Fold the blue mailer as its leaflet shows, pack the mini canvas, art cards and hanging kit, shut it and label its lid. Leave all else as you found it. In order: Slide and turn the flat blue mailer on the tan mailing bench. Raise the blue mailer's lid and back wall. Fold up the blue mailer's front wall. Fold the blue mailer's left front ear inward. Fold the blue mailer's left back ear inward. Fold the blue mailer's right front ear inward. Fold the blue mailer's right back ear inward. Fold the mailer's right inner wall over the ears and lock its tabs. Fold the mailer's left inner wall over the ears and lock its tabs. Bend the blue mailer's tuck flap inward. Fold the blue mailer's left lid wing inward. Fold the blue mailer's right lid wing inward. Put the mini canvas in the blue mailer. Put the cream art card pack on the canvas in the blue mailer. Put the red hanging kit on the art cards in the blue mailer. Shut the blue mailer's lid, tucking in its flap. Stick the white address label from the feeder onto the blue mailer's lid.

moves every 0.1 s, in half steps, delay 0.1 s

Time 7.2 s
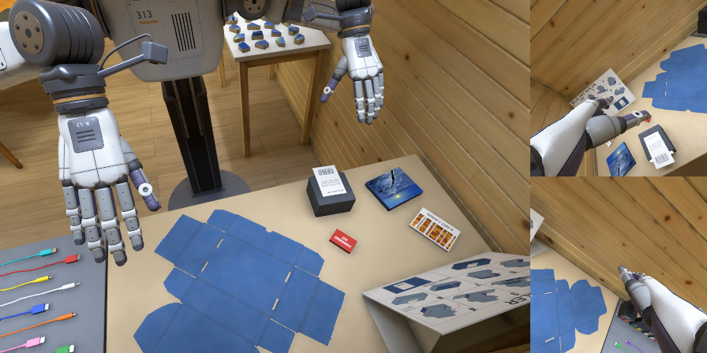C552 R451591310500600500529500404028t555604574i526641601m505653602r482645597l460619590e368573351 L550611396500600500471500596059t580437599i525365606m504360614r485371611l466388597e570608483

Lt482476485i501494493m501492492r499491491
Lt491492494r499495495l497496495
Lt494495497m500497497r499497497l498497496
R501502502 Li500500499l499497496
R504508503504500498500 Lt498499501
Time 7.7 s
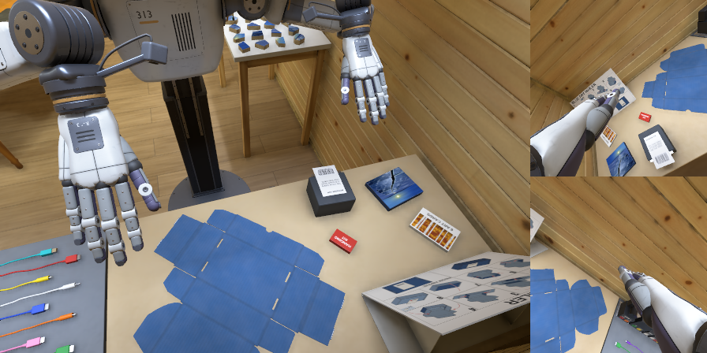C552 R451591310500600500529500404028t555604574i526641600m505653602r482645597l460619590e368573351 L550611396500600500471500596028t557396574i527359600m504346602r482355598l461381590e570608483

R508516507508498494500 Lt499500501i500500499
R515524513515498489500 Li500496495
R518534520522498485500e491518500 Lt498499500
R523542525527500483500e491520500
R526546532532500478500e493526499 Lt499500500
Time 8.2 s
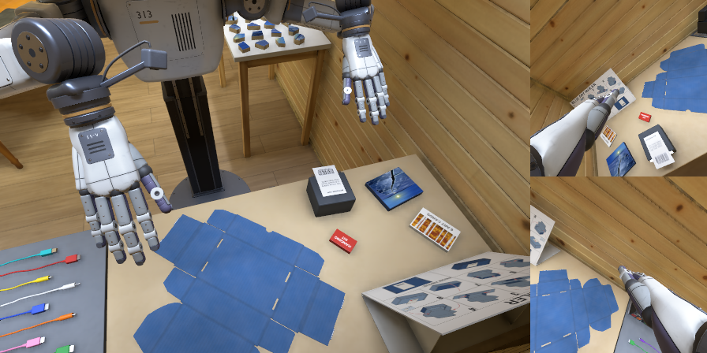C552 R455597314508599512531509405028t555604574i526641600m505653602r482645597l460619590e368576351 L550611396500600500471500596028t555396574i526360601m504346602r482355598l461381590e570608483

R532550540538502473500e491532500 Lt499500500
R535552545545504470500e487542500 Lt501501500
R535548550552506466500e487544502 Le499500503
R537542555558508463500e482546504 Lt501500500
R536538556564514463500e485552505
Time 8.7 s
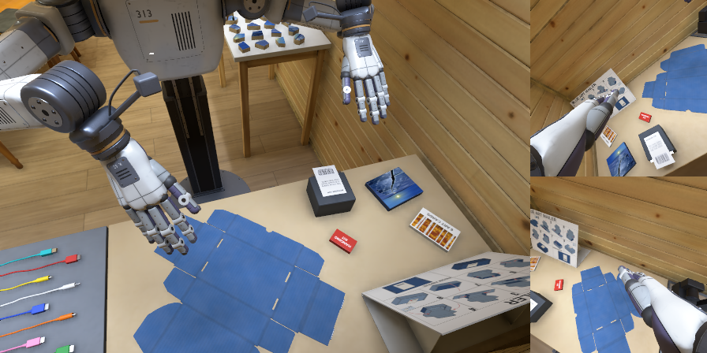C552 R464608326532583546534536413028t555604574i526641600m505653602r482645597l460619590e365584351 L550611395500600500471500596028t555396574i526360601m504346602r482355598l461381590e569608483

R537528555570518462500e482558509
R535518550579522460500e481560511
R531510541585528459500e478562515
R525502526590534461500e476562518 Lt501500500
R518498509595538463500e475562521
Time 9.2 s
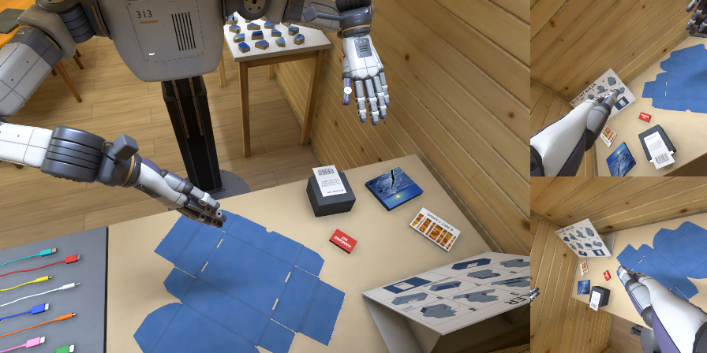C552 R474611340563525573538572442028t555604574i526641600m505653602r482645597l460619590e361598353 L550611395500600500471500596028t556396574i526360601m504346602r482355598l461381590e569608483

R510498489602540467500e472560525 Lt499500500
R500502467605544470500e471558527 Lt497499500
R490514447611546472500e471560532 Lt496499500
R477530429614550474500e468558535 Lt499500500
R465552417618550479500e468558540 Ll499497497
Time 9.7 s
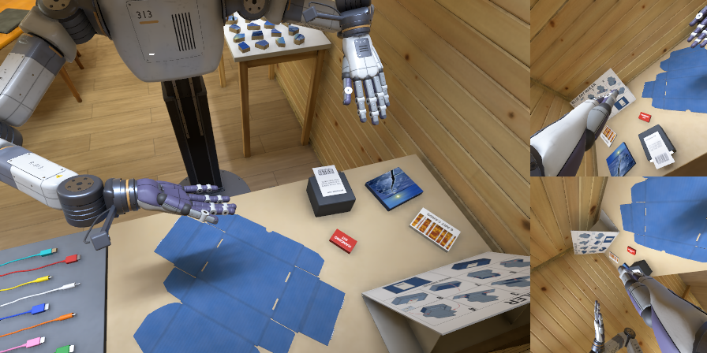C552 R476609331582451531550586502028t555604574i526641600m505653602r482645597l460619590e354613360 L550611396500600500471500596027t553395574i526359601m504346602r482355598l461380589e570608483

R452578410620552482500e467556542
R439606409623552483500e466552545 Lt501500500
R427630417622554486500e465546548 Ll499498497
R418650431623554488500e467540547
R412666447624554490500e468534544 Ll500498497
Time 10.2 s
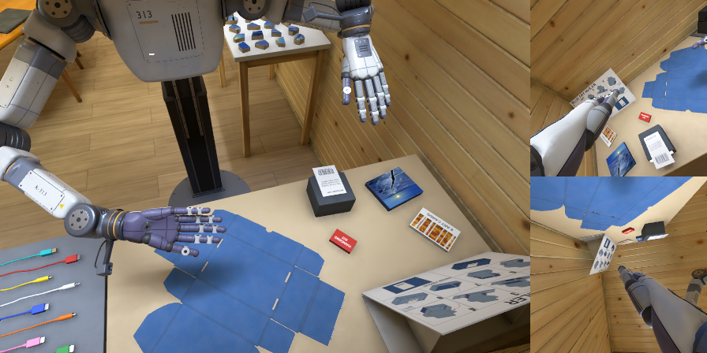C552 R461634306567457439574546548028t555604574i526641600m505653602r482645597l460619590e346626370 L550611395500600500471500596028t556396574i526359601m504346602r482355598l460378587e570608483

R408674464623554492500e470526539
R409666486621554493500e473514531
R413648504619556494500e476502520
R425622520615556494500e481492507
R440590528607552496500
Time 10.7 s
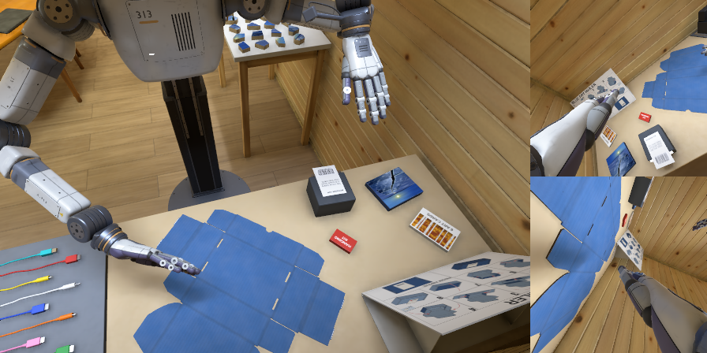C552 R437677300527540412596495528028t555604574i526641600m505653602r482645597l460619590e338631379 L550611396500600500471500596028t555396574i526359601m504346602r482355598l461379587e570608483

R450556530597552498500
R464526531582546501500e495468480
R470506530571542504500e498464477
R474492528561538506500e500462476
R476484529552536506500e499466479
